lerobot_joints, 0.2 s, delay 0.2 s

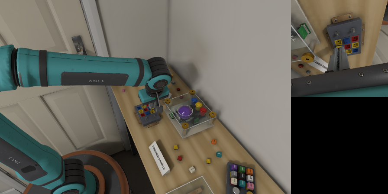R joints 14 -13 124 17 70 -98, 501 -48 61, 6 27 -96, -98 21 0, 3. Camera 213 -483 632, 36 61 -70, 82 -57 -7
{"j1.pos": 14.2, "j2.pos": -13.1, "j3.pos": 123.9, "j4.pos": 17.1, "j5.pos": 70.4, "j6.pos": -97.8, "grip.pos": 2}

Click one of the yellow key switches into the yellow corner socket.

{"j1.pos": 14.2, "j2.pos": -12.7, "j3.pos": 125.0, "j4.pos": 17.3, "j5.pos": 69.0, "j6.pos": -98.2, "grip.pos": 0}
